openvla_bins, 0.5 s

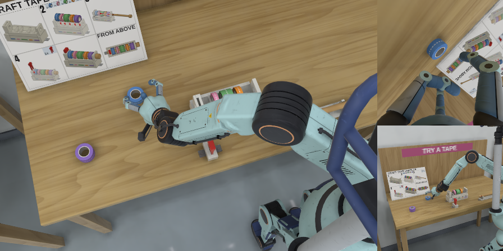R -144 -89 1225, -43 -42 80, -39 -71 -58, 72, tips 0 28 102, 45 26 147, -45 26 147. Base. Camera 1189, 1 -34 -94

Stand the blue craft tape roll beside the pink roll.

122 131 143 124 121 131 130 128 128 128 128 128 128 128 128 128 128 128 128
